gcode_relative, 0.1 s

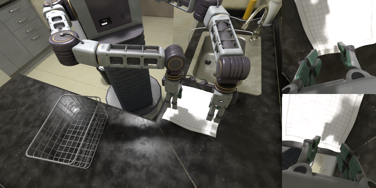R 609 124 836, 10 -2 -99, 69 -72 9, 59. L 739 247 838, 9 -3 -100, -70 71 -9, 59. Camera 950 -80 1408, -61 10 -78, 34 93 -14

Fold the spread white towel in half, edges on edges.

T1 G91 G1 X9.2 Y-9.1 Z-0.7 A0.0 B1.4 C0.1 S58.6
T2 G91 G1 X9.1 Y-9.6 Z0.2 A0.9 B0.4 C0.0 S58.6
